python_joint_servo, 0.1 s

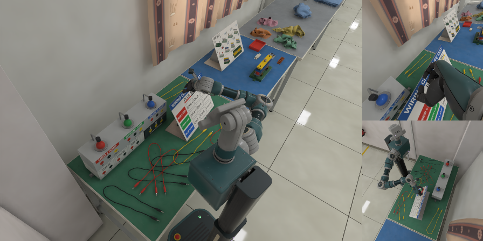R joints 54 68 -44 119 -136 80 -62, 579 -275 319, 52 43 -74, 52 -85 -13, 11, tips 17 28 107, 18 65 107, 6 44 74, -10 41 66, -21 39 60. Torso joints 749. Base. Camera -179 445 1249, 47 -45 -76, -65 -76 5
arm.servo_j([0.942, 1.183, -0.760, 2.082, -2.365, 1.394, -1.079])
arm.gripper.move(0.011)
arm.move_thumb(0.017, 0.028, 0.107)
arm.move_index(0.018, 0.065, 0.107)
arm.move_middle(0.006, 0.044, 0.074)
arm.move_ring(-0.010, 0.041, 0.066)
arm.move_little(-0.021, 0.039, 0.060)
torso.move(0.749)
base.move(0.000, 0.000, 0.000)

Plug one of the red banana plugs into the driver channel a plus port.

arm.servo_j([0.943, 1.184, -0.760, 2.078, -2.360, 1.392, -1.084])
arm.gripper.move(0.010)
arm.move_middle(0.006, 0.044, 0.075)
